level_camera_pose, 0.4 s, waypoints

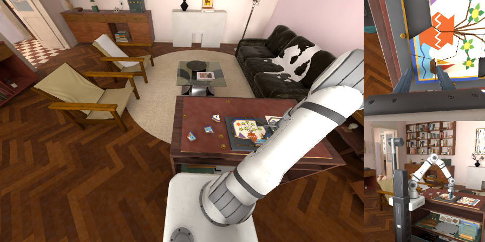R 525 656 368, 0 100 -1, 5 1 100, 51. Base. Head 3 52. Camera 1530, 0 78 62, 100 0 0
R631664342500600499505501600051 B500500500 E500500

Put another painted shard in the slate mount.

R630657343500600500506500600051 E500497
